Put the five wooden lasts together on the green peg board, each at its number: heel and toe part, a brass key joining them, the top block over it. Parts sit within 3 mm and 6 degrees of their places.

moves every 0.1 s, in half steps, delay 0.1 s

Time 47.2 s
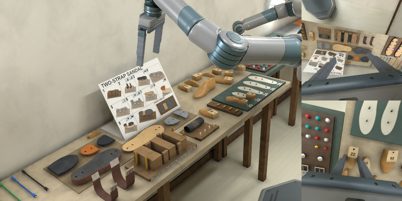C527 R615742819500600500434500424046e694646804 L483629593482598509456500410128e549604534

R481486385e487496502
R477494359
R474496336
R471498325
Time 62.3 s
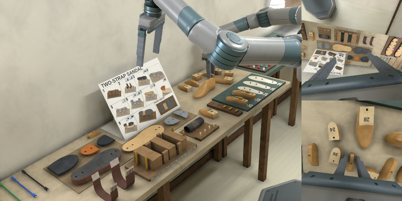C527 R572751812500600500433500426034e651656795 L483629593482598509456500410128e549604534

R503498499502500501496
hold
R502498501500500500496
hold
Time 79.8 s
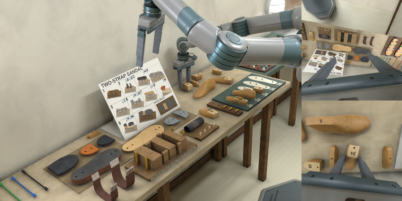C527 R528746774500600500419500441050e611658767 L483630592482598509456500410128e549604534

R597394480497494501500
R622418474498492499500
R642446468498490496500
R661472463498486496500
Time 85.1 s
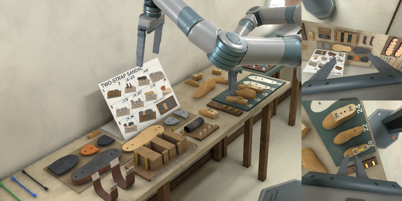C527 R586735717500600500533500406024e636652789 L483630592482598509456500410128e549604534

R442530419499430502500
R460530447499452502500
R478526470499472502500
R491516488
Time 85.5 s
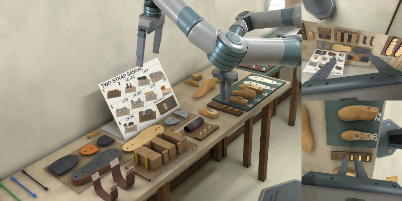C527 R576740703501600500568500427024e618654775 L483630592482598509456500410128e549604534

hold
hold
hold
R503512499500496500500
R502528497500492500500
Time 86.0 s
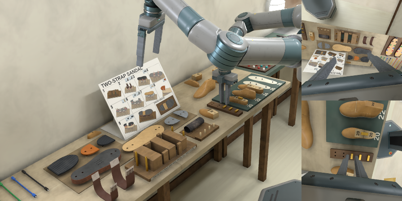C527 R575741702500600500570500429024e617655774 L483629592482598509456500410128e549604534

R502534497
R503530499
R502518501
hold
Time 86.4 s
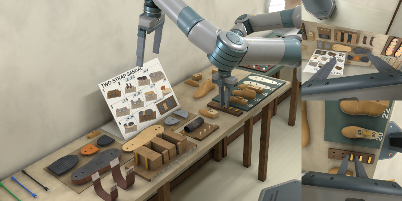C527 R575746701500600500573500431024e617658773 L483629592482598509456500410128e549604534

R502502501
R503500499500500500476
hold
hold
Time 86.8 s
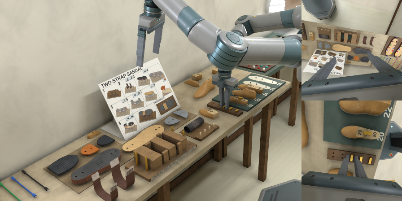C527 R575748701500600500573500431009e617659772 L483629592482598509456500410128e549604534

hold
R502496501
R503482502
R503464502
R505434503501502503500
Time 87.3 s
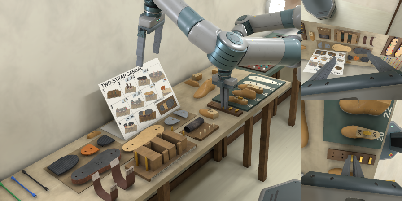C527 R575747701500600500573500431009e617659772 L483629592482598509456500410128e549604534

R509412505500506500500
R518414516500516500500
R534434528500530500500
R554464545500550500500
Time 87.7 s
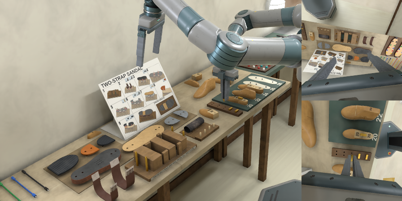C527 R576734702500600500570500429009e617651775 L483629592482598509456500410128e549604534

R573484561500568500500
R596496580499584497500
R613500595499596497500
R627500606498602499500
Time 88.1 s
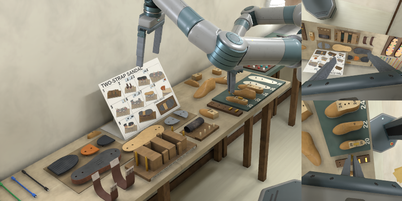C527 R587730712499600500539500408009e630650785 L483629592482598509456500410128e549604534

R631500611500604500500
R625500605501602498500e674490565
R613500595501598498500
R593500578501586498500
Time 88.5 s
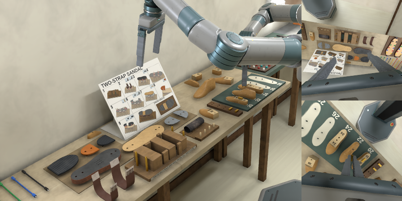C527 R609730731499600500478499403009e660651799 L483629593482598509456500410128e549604534

R574502562501570498500
R551510543501550498500
R534520528500532500500
R519530514500516500500
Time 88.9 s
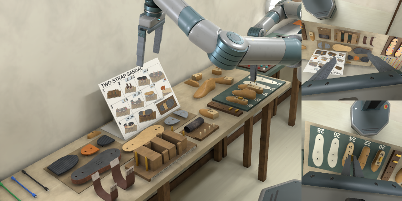C527 R623731743500600500437500423009e681649803 L483629592482598509456500410128e549604534

R509534505
R503528499
R501520498
hold
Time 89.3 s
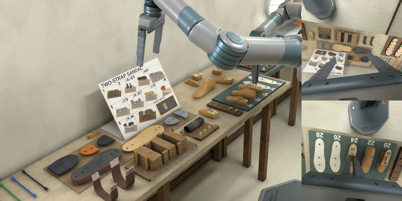C527 R625736745500600500431500427009e685651803 L483629593482598509456500410128e549604534

hold
hold
R503504499
R502510501
R503514499
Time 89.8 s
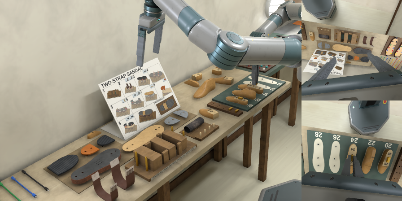C527 R625738745500600500431500427009e685652803 L483629593482598509456500410128e549604534

R501516498
R501516498
R503514499
hold
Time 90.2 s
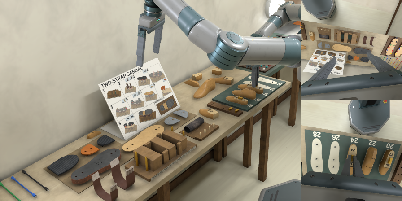C527 R625741745500600500431500427009e684653803 L483629593482598509456500410128e549604534

hold
hold
R503502499500502500512
hold
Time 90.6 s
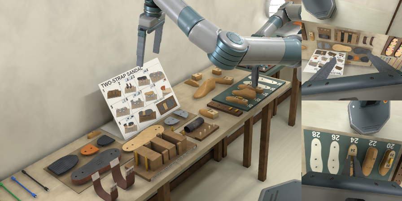C527 R625741745500600500431500427009e684653803 L483629592482598509456500410128e549604534

R502500501500500500500
hold
R502494501
R503486499
R502474501
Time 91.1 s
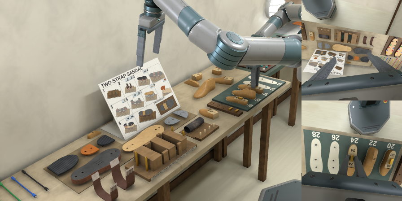C527 R625742745500600500431500427021e684654803 L483629593482598509456500410128e549604534

R501464503
R498464515
R492474532
R487486560500500500503e523472505
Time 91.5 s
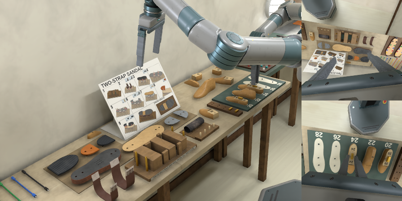C527 R625736746500600500431500427021e685651803 L483629593482598509456500410128e549604534

R479494588
R470498618500500500506
R464498642
R460498661500498500507
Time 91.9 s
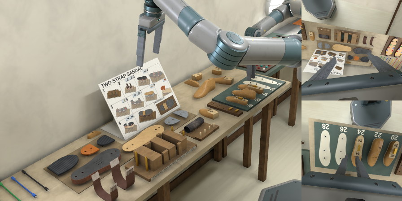C527 R621735760500600500431500427030e691646804 L483629593482598509456500410128e549604534

R456498670
R454498674502498501503
R455498676e476494501
R454498674e457496502
